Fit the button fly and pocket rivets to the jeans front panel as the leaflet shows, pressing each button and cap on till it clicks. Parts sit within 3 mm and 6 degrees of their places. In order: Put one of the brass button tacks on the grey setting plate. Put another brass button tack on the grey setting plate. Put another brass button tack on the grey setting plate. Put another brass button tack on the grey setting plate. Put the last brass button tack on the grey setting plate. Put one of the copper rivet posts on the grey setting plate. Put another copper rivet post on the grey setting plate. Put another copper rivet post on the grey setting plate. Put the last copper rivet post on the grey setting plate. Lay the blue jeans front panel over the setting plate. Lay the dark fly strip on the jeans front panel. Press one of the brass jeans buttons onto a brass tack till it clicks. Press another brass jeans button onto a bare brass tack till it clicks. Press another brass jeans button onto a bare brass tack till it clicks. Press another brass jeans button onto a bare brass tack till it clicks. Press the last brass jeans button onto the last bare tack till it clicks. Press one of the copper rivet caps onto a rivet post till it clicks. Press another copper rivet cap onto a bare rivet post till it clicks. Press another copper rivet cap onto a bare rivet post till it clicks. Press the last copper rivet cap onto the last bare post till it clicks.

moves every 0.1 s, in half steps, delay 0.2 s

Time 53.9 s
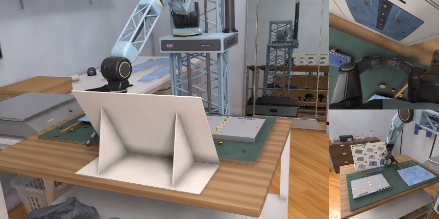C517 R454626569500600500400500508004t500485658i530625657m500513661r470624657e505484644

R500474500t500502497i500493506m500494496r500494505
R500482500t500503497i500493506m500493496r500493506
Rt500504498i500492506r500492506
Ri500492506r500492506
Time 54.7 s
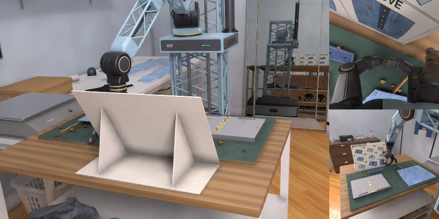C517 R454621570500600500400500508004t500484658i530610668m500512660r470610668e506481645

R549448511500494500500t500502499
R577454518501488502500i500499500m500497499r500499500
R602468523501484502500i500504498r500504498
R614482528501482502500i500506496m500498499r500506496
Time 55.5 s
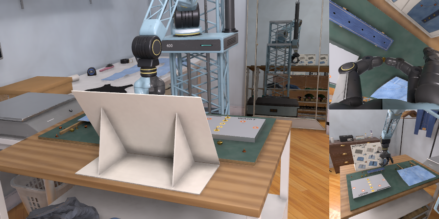C517 R487610578498600499400498491004t500485658i530610668m500512660r470610668e527461653

R620500530501482502500i500502498r500502498
R620500530501482502500
R620500530501484502500i500502499r500502499
R620502530501484502500
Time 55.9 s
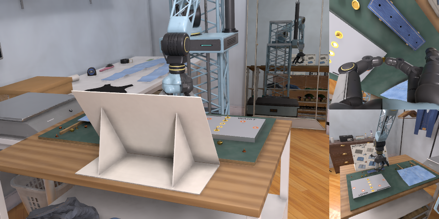C517 R512610584496600499402496478004t500484658i530613666m500512660r470613666e541455657

R620506530501482502500
R617508529501482502500i500501499
R599518525499484503500
R578526520499488503500
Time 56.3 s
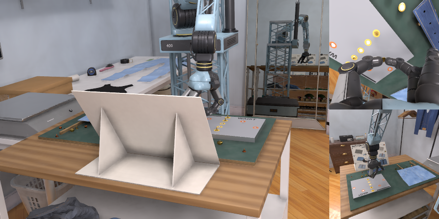C517 R536611590495600498406495467004t500484658i530615665m500512660r470615665e556452662

R548530513500492500500i500499500
R523524506
R507516501
R503508501
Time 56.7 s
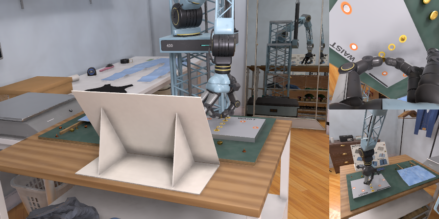C517 R548617593494600498408493461004t500484658i530615665m500512660r470615665e563454663

hold
hold
R500500500
hold
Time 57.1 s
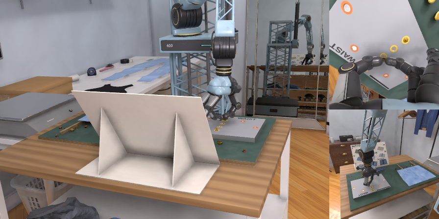C517 R548618593494600497408494461004t500484658i530614665m500512660r470615665e563455662

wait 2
R500502500
R500506500
R500510500
R500510500
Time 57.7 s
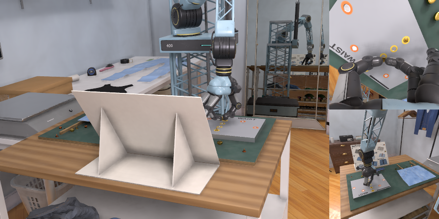C517 R549618593494600497408494461004t500484658i530615665m500512660r470615665e563455662

R500510500
R500508500
R498506501
R498506501
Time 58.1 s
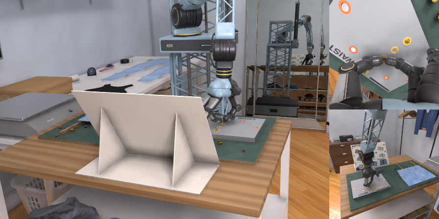C517 R549620593494600498408494461004t500484658i530615665m500512660r470615665e563457661

R500506500
R500508500
R500500500
hold
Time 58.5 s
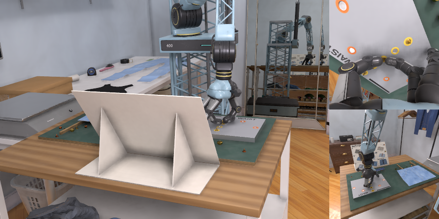C517 R549622593494600497408494461004t500485658i530615665m500513660r470615665e563457660

hold
hold
hold
hold
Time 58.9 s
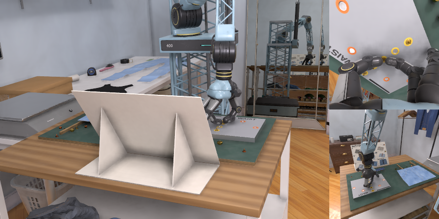C517 R549622593494600497408494461004t500485657i530615665m500513660r470615665e563457660

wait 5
Rm500499499
Rt500500501m500499500
Rt500499500m500501500
hold
Rt500498500m500502500
Rt500497500m500502500
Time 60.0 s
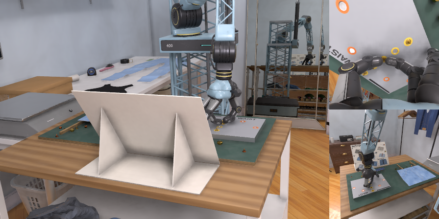C517 R549621593494600497408494461005t500484658i530615665m500513660r470615665e563457660

Rt500496500m500503500
hold
Rt500497500
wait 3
R501498502
R499498503501500502500t500500501
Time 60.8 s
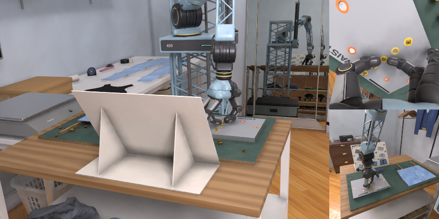C517 R549622593494600497408494461013t500480657i530615665m500516661r470615665e563457660

R498498501502500499500t500501501i500502499r500502499
R500500500502500495500i500506496r500506496
Rt500502500i500507495r500507494
Ri500506495r500505495
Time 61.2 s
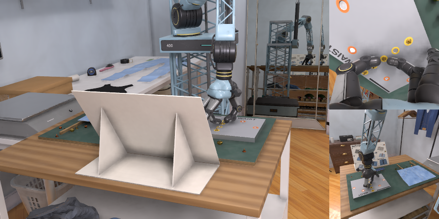C517 R549621593495600498408495461013t500480658i530617663m500516661r470618663e562457660

Rr500505496
R500500500t500501500i500503497m500498500
Rt500505500m500494500
hold
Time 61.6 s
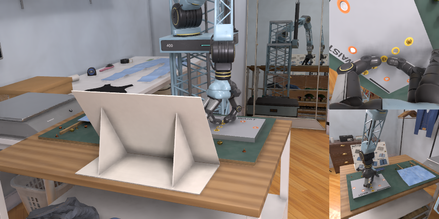C517 R549621593496600498408496461011t500481658i530623658m500516660r470621660e561457660

Rt500505500m500494499
Rt500504500m500494499
Rt500504500
Rt500500499i500498502m500498498r500501499
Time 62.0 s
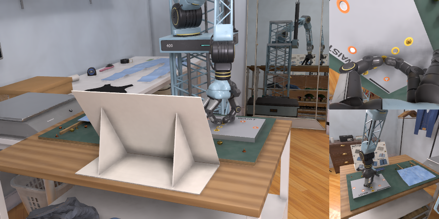C517 R549621593496600498408496461000t500486658i530624657m500510660r470622659e561457660

Ri500495504m500498498r500498501
Ri500493506r500497503
Rt500502499i500493506m500496499r500497502
R499500503i500494505m500497499
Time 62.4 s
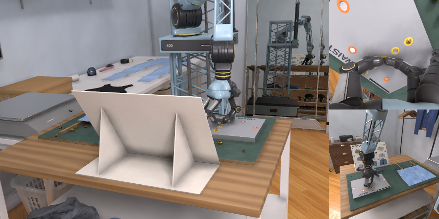C517 R549621593496600498408496461000t500486658i530620660m500509660r470618663e561457660

Ri500493505r500499501
Rr500495504
hold
Rr500499500
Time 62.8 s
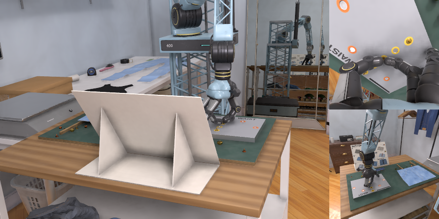C517 R548621594496600498408496461000t500486658i530613666m500509660r470617664e561457660

Rt500501500i500501500m500499500r500503498
Rt500499500m500501500r500504497
hold
Rt500498500i500499500m500501500
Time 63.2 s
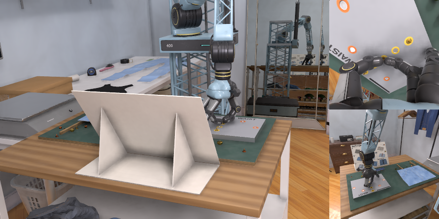C517 R548621594496600498408496461000t500486658i530614666m500510661r470618663e561457660

Ri500501499m500501500
Rt500496500i500499500m500503500
Rt500495500i500503497m500507500r500505496
Rt500497500i500507495m500505500
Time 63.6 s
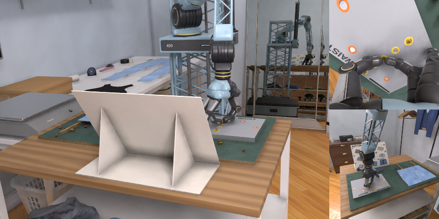C517 R548621594496600498408496461004t500484658i530614666m500511660r470615665e561457660

Rt500499500i500509493r500505496
Ri500507495r500505496
Ri500503497r500505496
Rr500505496
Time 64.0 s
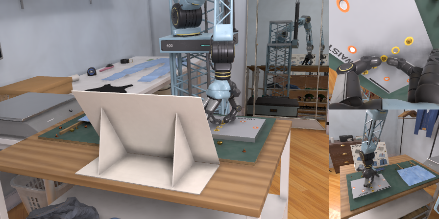C517 R548621594496600498408496461012t500481658i530621660m500516661r470620661e561457660

hold
hold
R500496500i500501499r500502498
R500490500
R500482500
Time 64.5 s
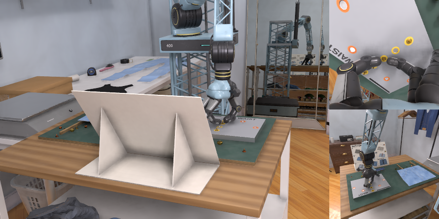C517 R548621594496600498408496461012t500481658i530624657m500516661r470623659e561457660

R496478502r500503497
R482470505
R463466506
R431466511
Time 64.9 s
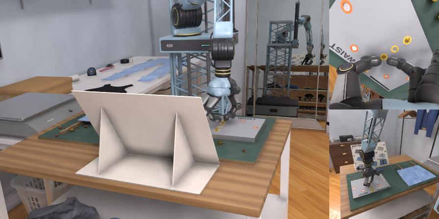C517 R548618594496600498408496461012t500481658i530625657m500516661r470623659e560453662

R406472515
R384482520501500502500
R377488519
R374494523499498503500
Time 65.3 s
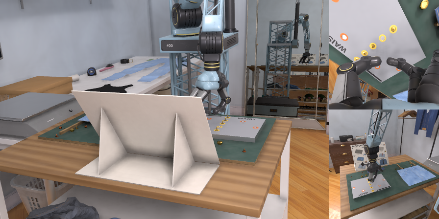C517 R533611596496600498408496461012t500481658i530625657m500516661r470622659e549448664

R373496521
R373498524
R373500524501500502500
R372500522499500503500
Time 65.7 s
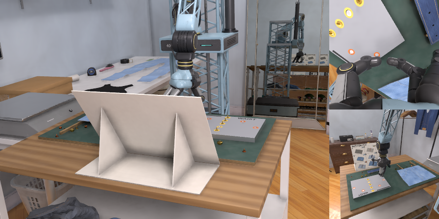C517 R507610601495600498409495460012t500481658i530625657m500516661r470622659e532445663

R373500521
R374500523499500503500
R374500523
R374500523
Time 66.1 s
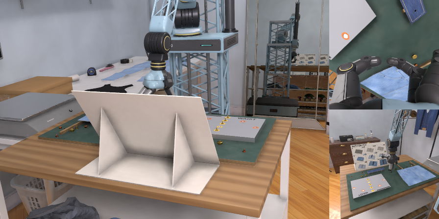C517 R480610605494600497409494460012t500481658i530625657m500516661r470622659e515446664

R372500522499498503500
R373498521
R374498523
R374498523
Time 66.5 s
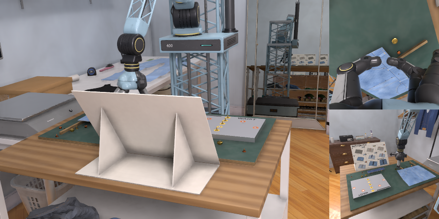C517 R454610610493600497409492458012t500481658i530625657m500516661r470622659e499448666

R373500524499500503500
R373502521
R373504521497500504500
R374510523
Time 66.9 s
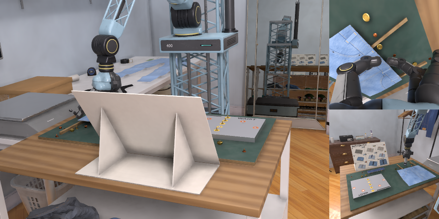C517 R428610614492600497410492458012t500481658i530625657m500516661r470622659e483452669

R379516523
R398526520499498503500
R420530515
R450530508
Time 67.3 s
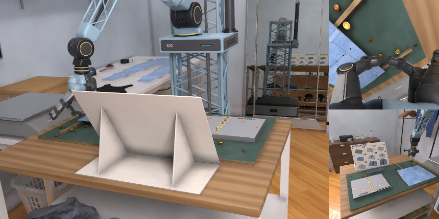C517 R402613619491600496410491458012t500481658i530625657m500516661r470622659e467460672

R473526505
R491518500
R497508499
R500502500
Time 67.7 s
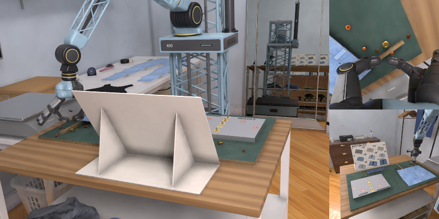C517 R393619620491600496410490457012t500481658i530625657m500516661r470622659e462466672

hold
hold
hold
hold
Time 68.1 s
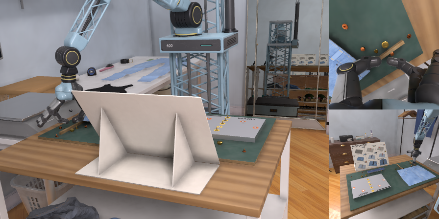C517 R393620620490599496410490457012t500481658i530625657m500516661r470622659e462466672

R502506499
R503512501
R503516501
R500514500
R500510500
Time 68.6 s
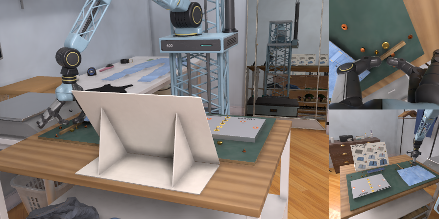C517 R393622620490599496410490457012t500481658i530625657m500516661r470622659e461467672

R500508500
hold
hold
R501502497
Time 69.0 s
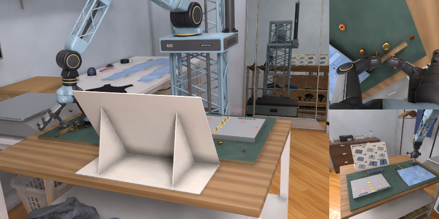C517 R393623620490599496410490457011t500481657i530625657m500516661r470622659e461468671

R503502496
R503504494
R504504491
R506504486
R507502483
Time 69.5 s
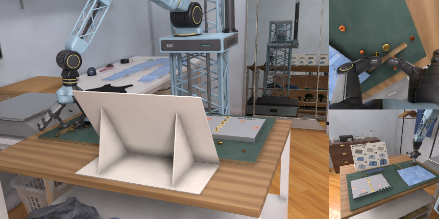C517 R394623619490599496410490457011t500482657i530625657m500516661r470622659e461469671

R509500482
R509500482
R510500481m500501500
R509500482m500501500
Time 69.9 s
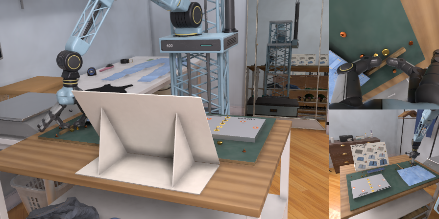C517 R395624616490599496410490457011t500481658i530625657m500516660r470622659e463470669

R509500482
R507500483
R509500482
R508500485
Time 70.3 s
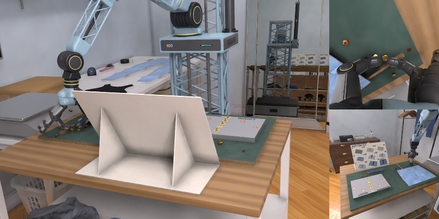C517 R397624612490599496410490457012t500481658i530625657m500517660r470622659e464471667

R506500490
R501498497
R498492501
R497484504
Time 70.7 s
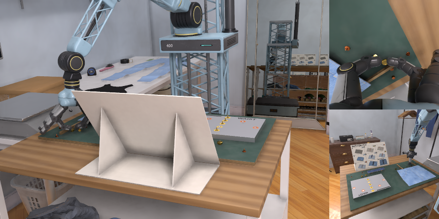C517 R398624609490599496410490457012t500481658i530625657m500517660r470622659e466472666

R497484511
R493486517
R490488519
R491488518
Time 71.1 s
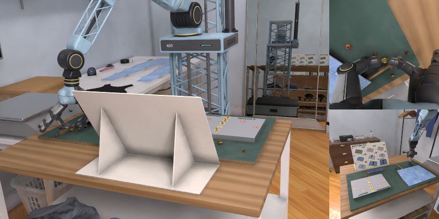C517 R397621611490599496410489457012t500481658i530625657m500517660r470622659e465469668

R496494514
R498498505
hold
hold
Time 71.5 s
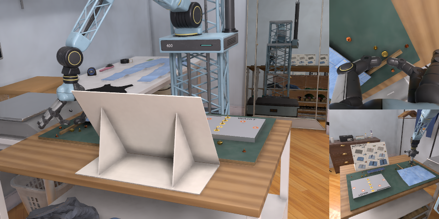C517 R396619614490599496410490457012t500481658i530625657m500517660r470622659e465467669

hold
R500476500500496500500
R502456499499488498500
R506450499501470497500
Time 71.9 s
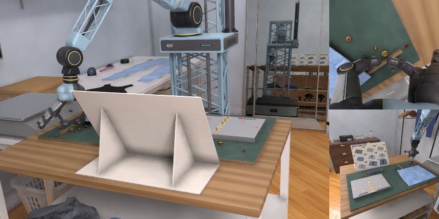C517 R396618614491599496411490457012t500481658i530625657m500517660r470622659e465467670

R509466500503450496500
R512484494503438496500
R512494496504434495500
R513498495504432495500
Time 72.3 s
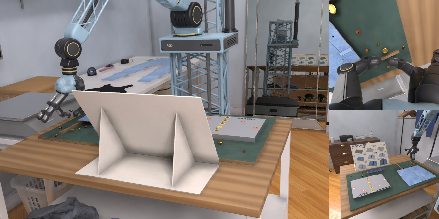C517 R398610613494600494428492431012t500481658i530625657m500517660r470622659e462461676

R512500493505432497500
R513500495504432498500
R513502495504432498500
R513506495506432499500
